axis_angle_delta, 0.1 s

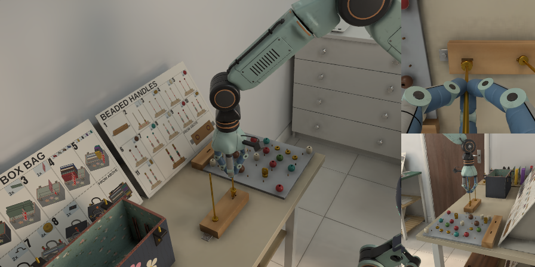R 506 146 929, 0 -1 -100, 70 72 -1, 0, tips 0 -10 147, 6 3 147, -7 4 146. Base. Camera 232 906 1610, 35 -75 -56, -93 -36 -10

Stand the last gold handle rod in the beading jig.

position: 0.0 0.0 -0.5; gripper: 0.0; thumb: 0.0 0.8 -0.4; index: -0.7 -0.6 -0.5; middle: 0.7 -0.5 -0.4
